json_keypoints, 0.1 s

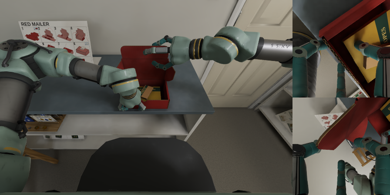R 524 -25 1053, 48 81 -34, -83 30 -48, 59, tips 0 -38 146, 33 18 146, -33 19 146. L 443 64 830, 34 0 -94, 94 0 34, 60, tips 0 38 146, 33 -19 146, -33 -19 146. Base. Head 0 49. Camera 103 -1 1271, 66 0 -75, 0 -100 0
{"right": {"points": [466.3, -121.7, 1093.4, 557.2, -36.5, 1071.8, 491.5, -13.0, 1033.9], "thumb": [0.0, -37.8, 146.4], "index": [32.6, 18.5, 146.0], "middle": [-32.7, 19.1, 146.4]}, "left": {"points": [401.8, 64.9, 942.4, 480.7, 64.2, 843.6, 405.6, 64.6, 816.0], "thumb": [0.0, 37.9, 146.4], "index": [33.0, -19.2, 146.4], "middle": [-32.7, -19.3, 146.3]}, "base": [0.0, 0.0, 0.000], "head": [0.001, 0.849]}

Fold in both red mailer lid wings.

{"right": {"points": [465.0, -118.4, 1069.5, 557.9, -33.1, 1061.6, 498.7, -9.7, 1014.5], "thumb": [0.0, -37.9, 146.4], "index": [32.7, 18.5, 146.0], "middle": [-32.5, 18.9, 146.4]}, "left": {"points": [401.5, 65.6, 931.4, 479.7, 65.2, 832.0, 404.4, 65.5, 804.9], "thumb": [0.0, 37.9, 146.8], "index": [32.5, -18.8, 146.3], "middle": [-32.8, -19.4, 146.3]}, "base": [0.0, -0.1, 0.000]}
